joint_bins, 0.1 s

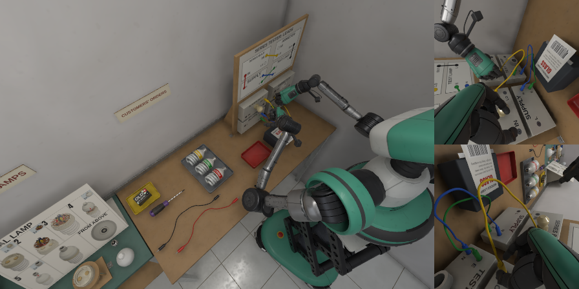R joints 57 13 -34 70 58 -70 -101, 661 -38 172, 71 5 -70, -31 92 -24, 10, tips 15 29 124, 15 64 125, 6 43 71, -10 41 64, -22 40 58. L joints 34 33 -29 130 24 -85 -30, 499 135 235, 58 39 -71, -49 87 7, 13, tips 14 -27 124, 15 -67 125, 6 -44 74, -10 -40 66, -22 -39 60. Torso joints 291. Base. Camera -30 591 1053, 52 -18 -84, -38 -92 -4

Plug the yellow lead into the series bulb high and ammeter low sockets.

123 133 129 139 129 125 132 25 128 128 128 128 128 128 128 128 129 128 128 128 129 128 129 128 128 128 128 128 128 128 36 128 128 128 128 128 128 128 128 128 128 128 128 128 128 128 128 128 128 128
